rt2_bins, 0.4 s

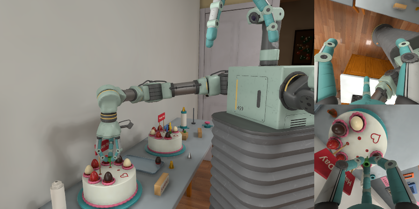R 624 -140 179, 3 -5 -100, 23 97 -4, 13, tips 0 -14 147, 12 7 146, -13 8 147. L 382 247 581, 0 0 -100, 0 -100 0, 142, tips 0 82 147, 71 -41 147, -71 -41 147. Base. Camera 667 632 522, -29 -94 -18, -95 30 -2

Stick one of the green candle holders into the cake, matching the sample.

0 128 128 115 129 128 129 255 128 128 128 128 128 128 128 128 128 128 128 128 128 128 128 0 128 128 128 128 128 128 128 128 128 128 128 128
